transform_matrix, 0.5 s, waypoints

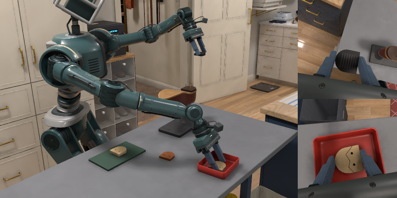R 710 -347 21, 48 -16 -86, -33 -94 -1, 55. L 578 253 299, 43 -20 -88, -42 -91 0, 48. Base. Camera 753 -1478 687, -24 91 -34, 97 24 -3
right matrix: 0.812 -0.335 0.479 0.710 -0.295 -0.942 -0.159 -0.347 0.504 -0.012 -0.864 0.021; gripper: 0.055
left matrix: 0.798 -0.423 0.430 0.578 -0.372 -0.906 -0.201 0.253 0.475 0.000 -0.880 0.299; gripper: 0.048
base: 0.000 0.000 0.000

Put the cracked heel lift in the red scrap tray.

right matrix: 0.812 -0.335 0.479 0.710 -0.295 -0.942 -0.159 -0.347 0.504 -0.012 -0.863 0.020; gripper: 0.074
left matrix: 0.798 -0.422 0.430 0.578 -0.372 -0.906 -0.201 0.253 0.474 0.000 -0.880 0.299; gripper: 0.038
